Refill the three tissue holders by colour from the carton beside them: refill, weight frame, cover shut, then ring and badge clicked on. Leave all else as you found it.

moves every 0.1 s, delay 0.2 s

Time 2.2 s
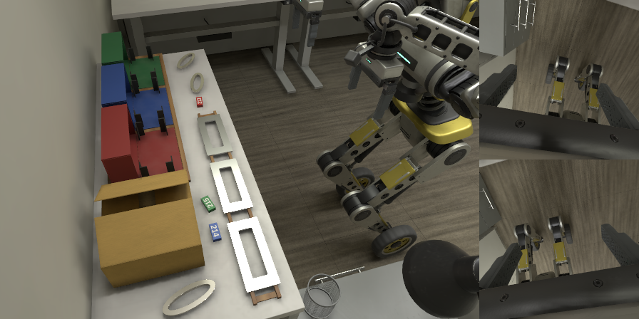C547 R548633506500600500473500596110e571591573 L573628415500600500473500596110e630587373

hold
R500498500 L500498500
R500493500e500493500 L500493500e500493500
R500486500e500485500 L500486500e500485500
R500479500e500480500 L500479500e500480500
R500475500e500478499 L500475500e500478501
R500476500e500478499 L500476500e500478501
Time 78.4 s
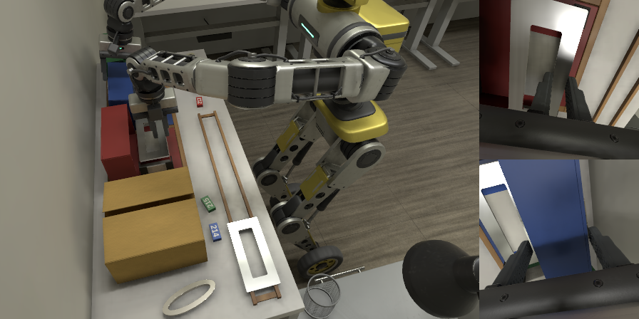C547 R410649471473596493407472475078e470591533 L444659418501600500597499526019e503589378

R523506506494500523500
R522507504494500522500
R518506503495499516500
R513505502497499510515
R510510502498500505500
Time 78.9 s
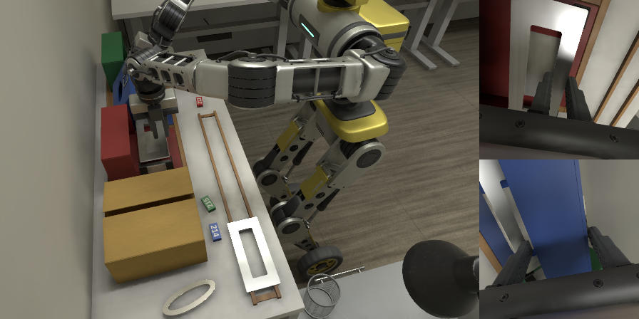C547 R420650474439578485425437480078e476593549 L445659418501600500597499526019e503589378

R510517502499500502515
R508520502500500500500
R506519502
R507514502
R510506503
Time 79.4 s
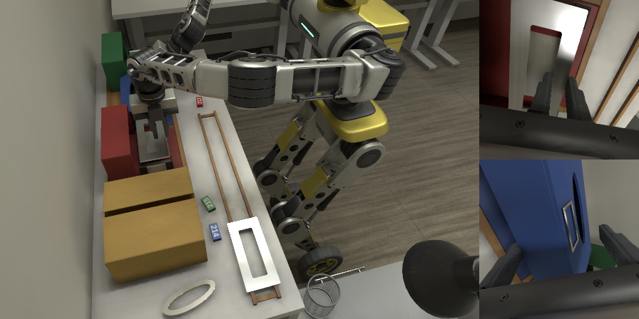C547 R426657475432571482432429482105e478598553 L445659418501600500597499526019e503589378

R514491504
R516477504e506486507
R513475503e506485508
R510481503
R505490502
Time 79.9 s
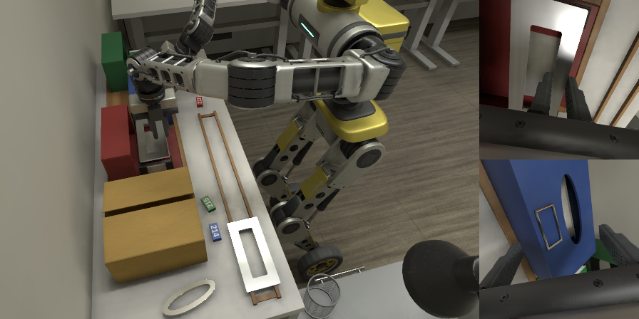C547 R433656477432571481432429481104e480598556 L445659418501600500597499526019e503589378

R501496500
hold
hold
R507504508501501495493 L499505500
R515508518501503488474 L499511499
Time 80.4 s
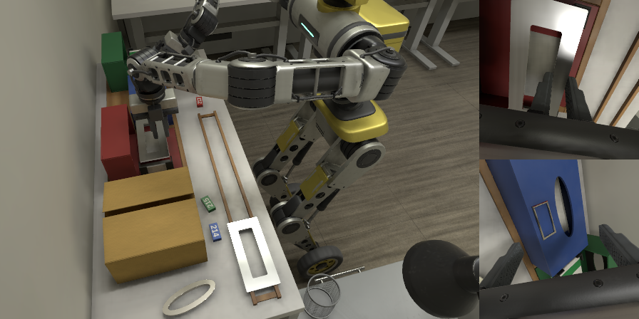C547 R435651478432571482432430481104e481595557 L445659418501600500597499526019e503589378

R521511526501505480500 L500512500
R526514530502507474484 L500508500
R529515532504509471500 L500504500
R530515532505509470500
R529514531505509472500
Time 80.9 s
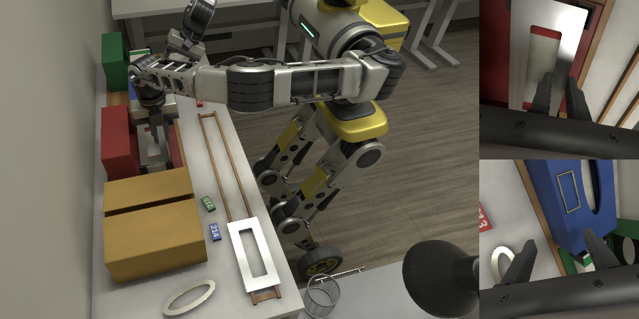C547 R446656490458590489411457487062e488595565 L444663418501600500597499526019e502592379

R527513528505508476500 L500500500
R520513521504505484500
R512513514502503491500
R505508507
hold
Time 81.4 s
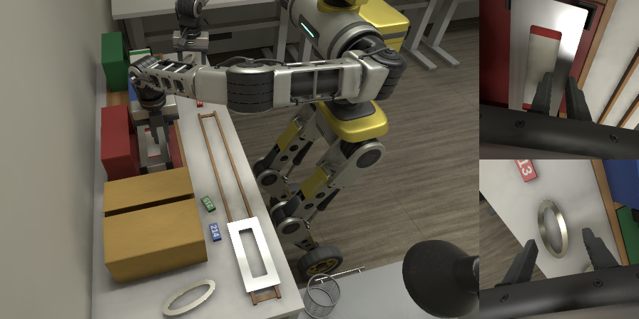C547 R458663504497600499400497497062e491596568 L444664418501600500597499526019e502592379

hold
R501507500
R501515500e497500497
R501519500501499500500
R500518500
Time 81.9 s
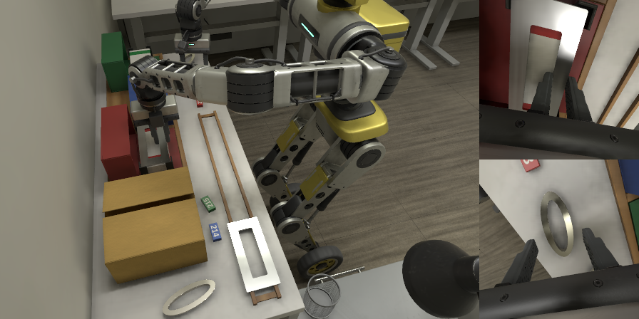C547 R460666505500600500400500499062e492597569 L444664418501600500597499526019e502592379

R500516500
R500511500
R500506500
hold
hold
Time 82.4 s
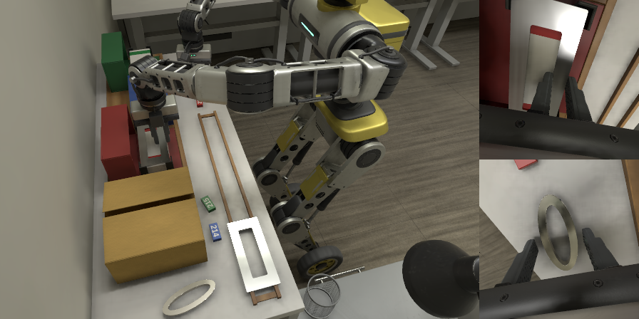C547 R460676505500600501400500498062e490599567 L444664418501600500597499526019e502591379

R500499500500500500460
R500499500500500500460
R500500500500500500460
R500500500500500500490
R500500500500500500490
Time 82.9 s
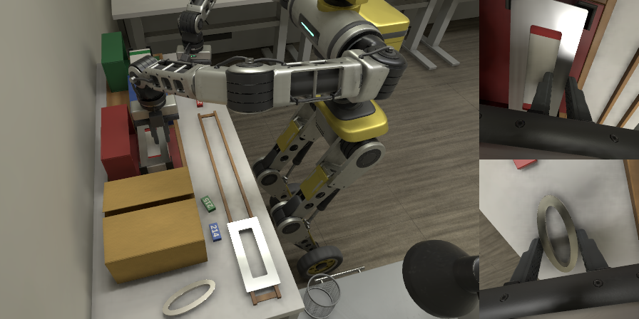C547 R460676505500600501400500498047e490599567 L444664418501600500597499526019e502591379

R500500500500500500490
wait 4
R500488500
R499476498
R497468493500499500500
R494464485500498500500
R487467472500496500500
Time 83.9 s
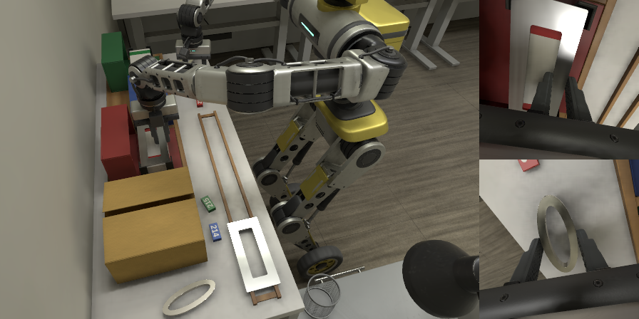C547 R460667504500600501400500498047e490597567 L444664418501600500597499526019e502591379

R480474462500493500500e472484466
R470480458500492500500e470484458
R461483459500491500500e472488455
R455486462500491500500
R453489465500492501500
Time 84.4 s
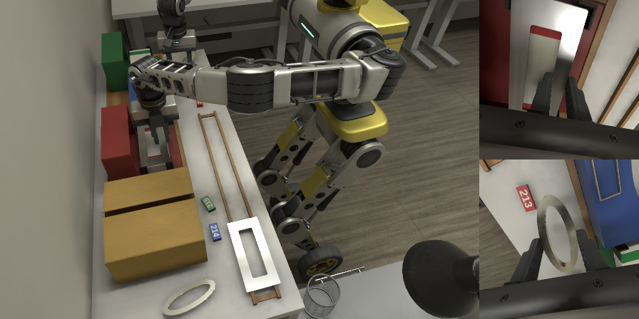C547 R446653484500600501401500485047e476589549 L444664418501600500597499526019e502592379

R458494470500493501500
R466499475500495501500
R477506484
R486510492500499501500
R494508498
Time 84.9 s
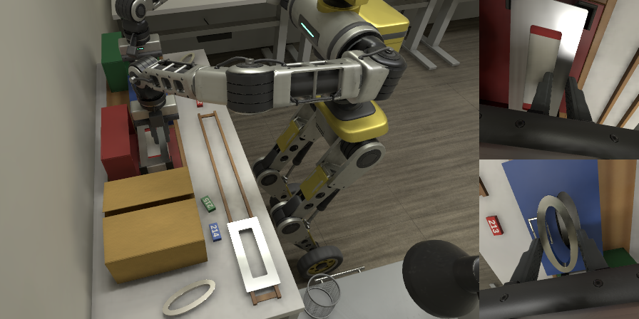C547 R427650469500600501403501474047e469590529 L444664418501600500597499526019e502592379

hold
hold
hold
hold
hold
R499500501
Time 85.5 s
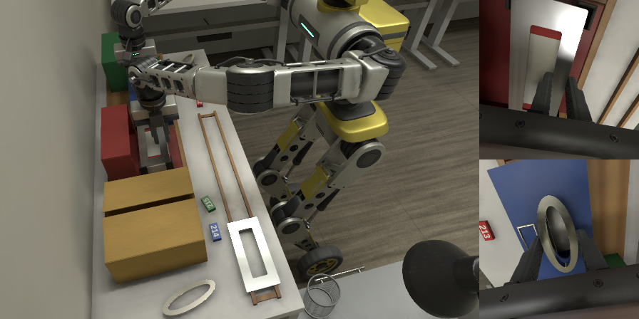C547 R425652468499600501404500474047e468591525 L444664418501600500597499526019e502592379

hold
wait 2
R501507500500499501500e500498500 L500500500500501500510
R500513500e500503501 L500500500500501500508
R500513500e499506500 L500500500500500500500
R500511500e499504499 L500498500
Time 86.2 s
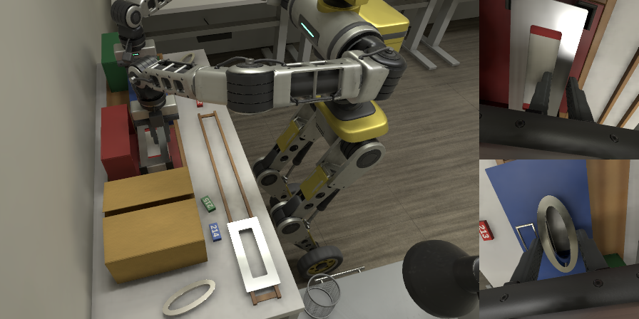C547 R424654469499600502404499473047e468591525 L444664418501600500597499526029e502592379

R500512500 L500489500
R500516500 L499477499500500500507
R500522500 L495467496500500501500e503482500
R500527500 L488462492500500502540e504479502
R500527500 L477469484498500505537
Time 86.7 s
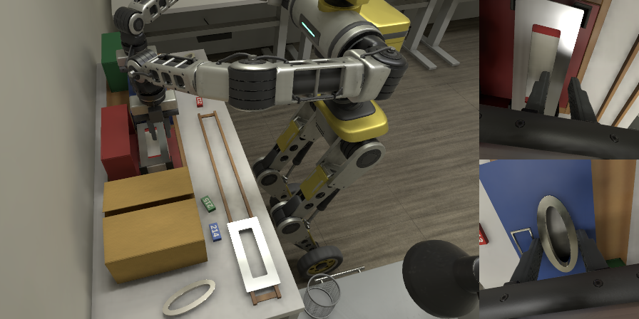C547 R424657469498600501404499473047e467593525 L445658418500600500597500525027e502589378

L466480477497500508524
L460491470497500510500
R500526501 L459499469497500511500
R500517500 L467508476498500508500
R500508500 L477514485499500504500
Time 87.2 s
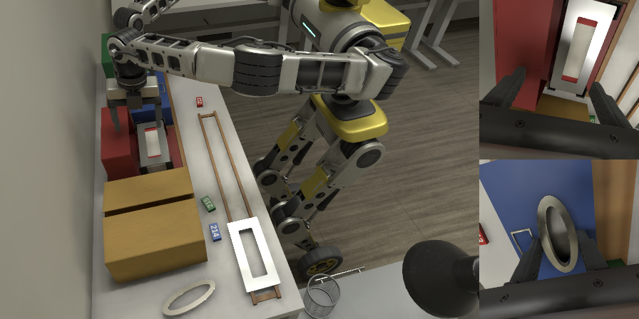C547 R424658469499600501404499473048e467594525 L432643408488599497596513525088e503584380

R500502500 L487518493
R500497500500500501500 L494517498500500501490
L505507502e502496494
L516496504499500501500
R500497500 L521493505498500506500
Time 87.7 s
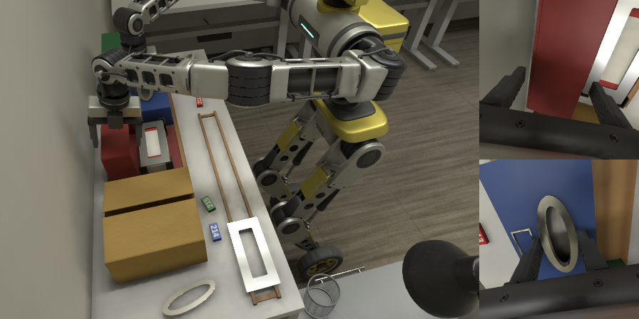C547 R424657469499600502404499473048e467593525 L421650400480598495595520525086e501591382

L521497505496499512500
L521500505495499518500
L522503506494500521500
L523506506494501522500
L523508507495501522500
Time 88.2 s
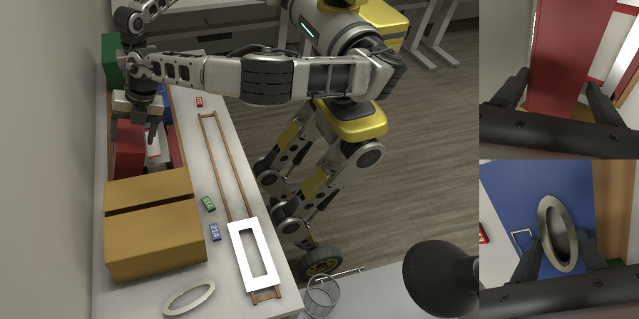C547 R424657469499600502404499473048e467593526 L432649403459590488587543524078e511578367

L518507506496500518500e504496497
L512505505498500512515
L510510504499500505500
L511517503500500501511
L509520502
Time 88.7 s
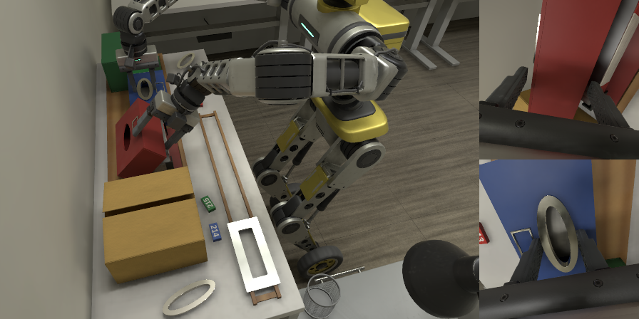C547 R424657469499600502404499473047e467593526 L442652406432571482569570518093e514577364

L507519501
L507514502
L509507503
L513493504
L516479504e508482499
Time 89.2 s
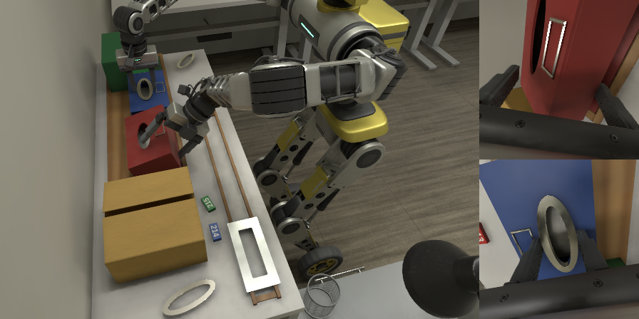C547 R424657469499600502404499473047e467593526 L446660407432571482568571519104e512582364

L514475503
L510479502
L505488501
hold
L500500500
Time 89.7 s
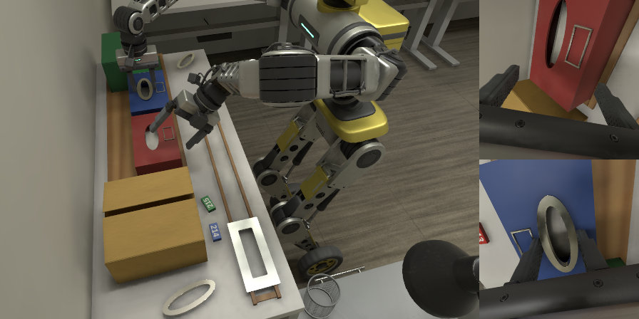C547 R424657469498600502404499473047e467593526 L453652409432571482568571518104e516575362

hold
L502501499500500500496
R500501500 L509501494500500498500
R500503500500500500510 L518503487501500496483
R500502500500500500507 L531505477502500493500
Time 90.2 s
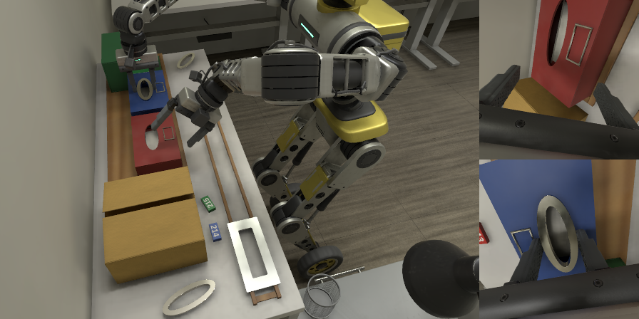C547 R424657469499600502404499473047e467593526 L454651408432571482569570518100e517574362

L542506468503500489482e538509461
L548507464503500486500e549520453
R501500500 L550508462504500484479e556522458
R501492500 L549508460504499482500e561524464
R501483502 L547508458504499482485e563526472
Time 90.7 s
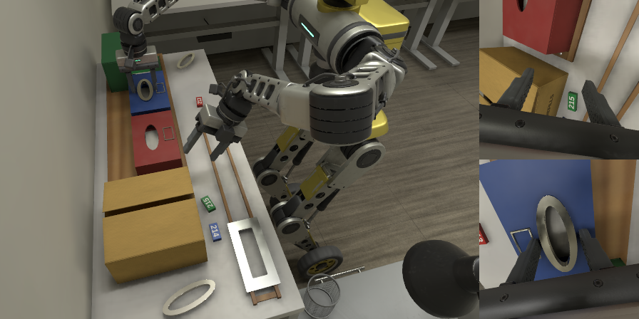C547 R424657469499600502404499473054e467593526 L478654391450585487583552522046e540580341

R503482510500501501500 L543509454505500482500e563529480
R507487520500503500503 L539508450505500481500e557526488
R510496535500507500500 L534508447504500482500
R514504549500511500500e517498547 L529507445503500483500
R517508557499514500500e523502553 L525508447503500485500
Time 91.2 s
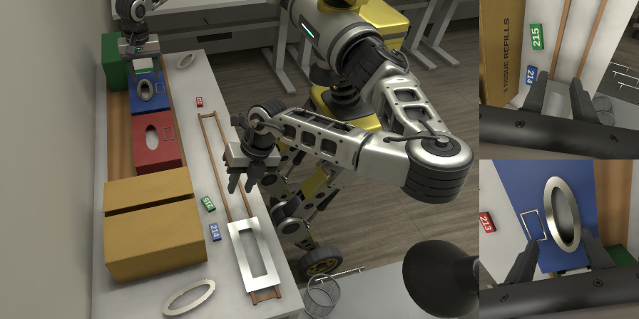C547 R427650475498600502403499476057e469590531 L499658368478597495594523526031e568593331

R518510559499516499504e527505551 L522509451502500488500
R518512560500518499500e530508547 L515510464501500492500
R518512559500518499500e534508544 L509510477500499496500
R518512560499518499500 L504506489500499498500
R518512559499517499500 L501502496
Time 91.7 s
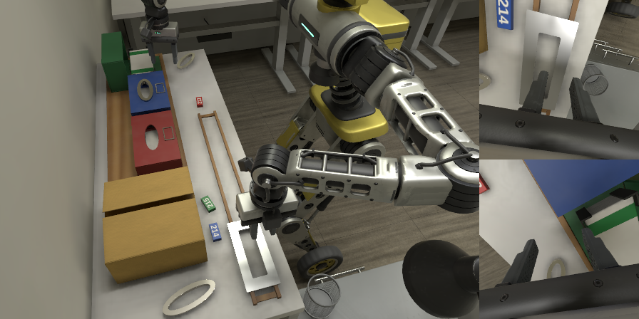C547 R437656510499600501400499509061e486593563 L511664343499600500597501526031e582599332

R517512556500514499500
R516513551501512499500 L500500500
R511513537501508500500
R507513523500504500500
R503508511
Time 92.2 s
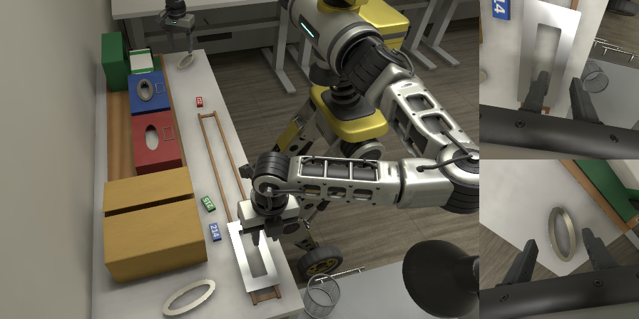C547 R445662537500600500406500533061e503599577 L511664342500600500596500526031e582600332

hold
hold
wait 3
R500500499
hold
hold
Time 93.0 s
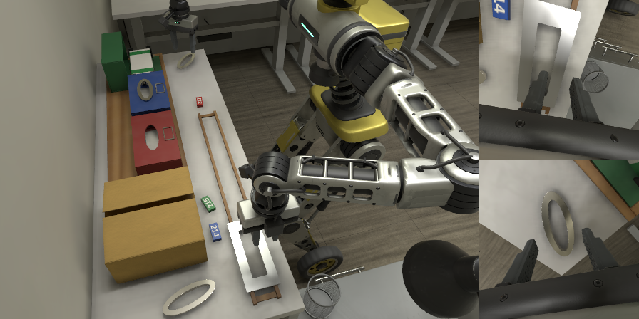C547 R446665541500600500406500535061e507600579 L511664342500600500596500527031e582600332

hold
R500507500 L500508500
R500515500 L500516500500501500500
R500519501 L500519499
R500518501 L500518499
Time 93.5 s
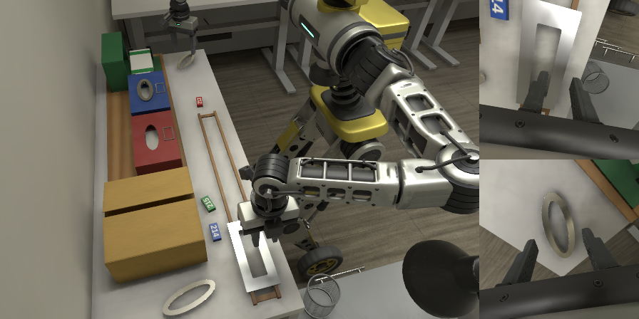C547 R446668541500600500406500535061e507600579 L511668342500600500597500526031e581600332

R500515500 L500516500
R500511500 L500512501
R500506500 L500506500
hold
hold
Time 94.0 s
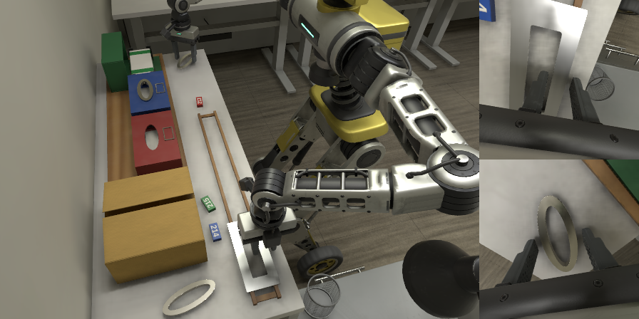C547 R446675541500600500406500535061e506601578 L511675342500600500597500526031e580600331

L500500500500500500469
hold
hold
hold
R500500500500500500460
R500500500500500500460
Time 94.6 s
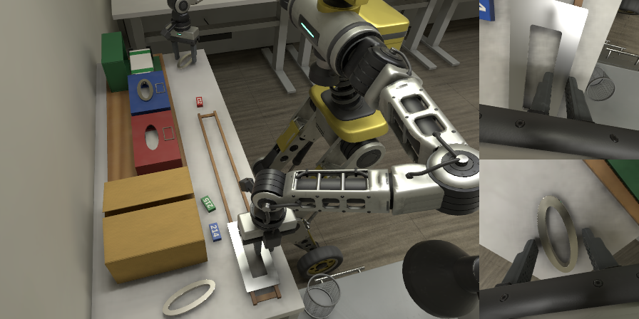C547 R446676541500600500406500535061e506601578 L511675342500600500597500526019e579600331

R500500500500500500460
R500500500500500500490
R500500500500500500490
R500500500500500500490
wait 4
R500490500
R500479497
R502477486500499500500
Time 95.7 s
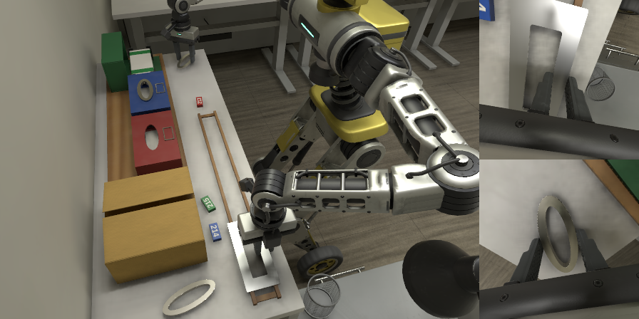C547 R446676541500600500406500535047e506601578 L511675342500600500597500526019e579600331

R504480473500497500500
R505482457500495500500e481491488
R506484445500494499500e472487482
R507485440500492500500e468487477
R508487439500491500500e467488473
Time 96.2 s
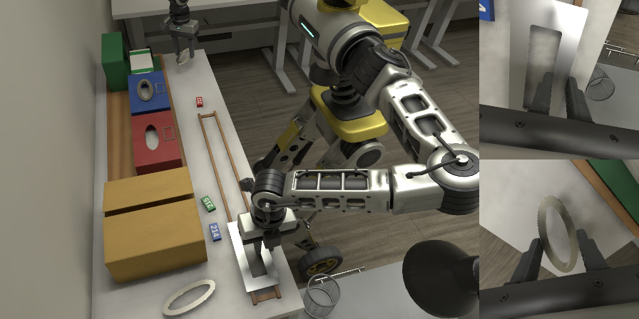C547 R448665530500600500405500531047e502599576 L511675342500600500597500526019e579600331

R508488438500491500500e465489467
R506487438500490500500e466489463
R503487438499489500500e467488456
R499488438499490500500e470488452
R495488438500490500500e473490448
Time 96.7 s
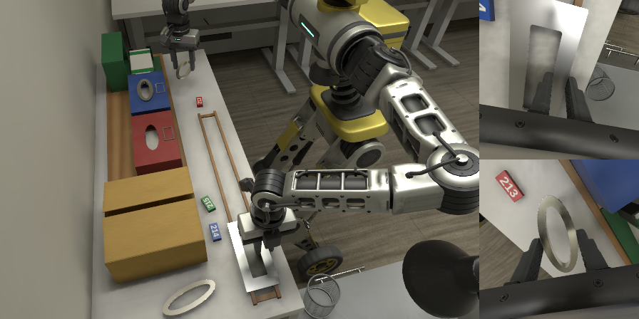C547 R452657496500600501401500514047e483592559 L511675342500600500597500526019e579600331

R491488438500489500500e477493445
R488489439499489500500e482495443
R486489440499490500500e487497442
R485489439499490500500e492499440
R485489439500491501500e498500437
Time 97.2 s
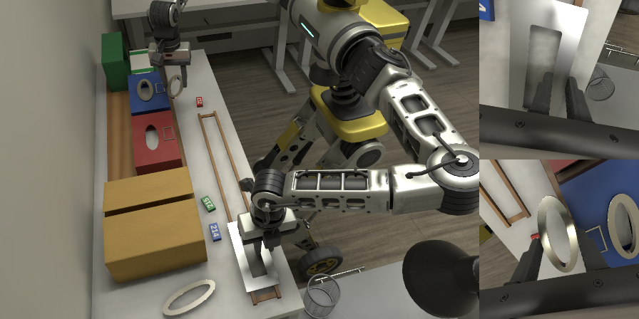C547 R449650461500600501400500494047e469587529 L511675342500600500597500526019e579600331

R485491440500492501500e504503435
R485494442500492501500e510507434
R486502451499494501500e513510440
R489510463499496501500
R493516478
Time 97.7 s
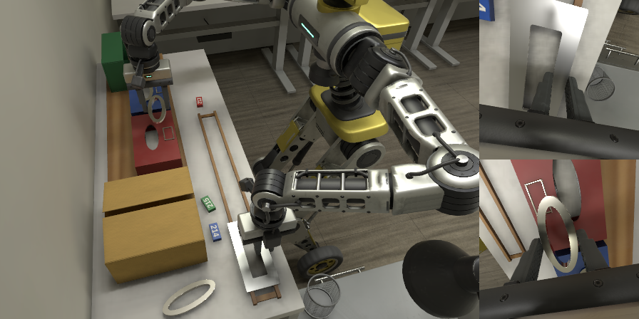C547 R441645428500600501403501477047e469588493 L511675342500600500597500526019e579600331

R496518491
R497512498
hold
hold
hold
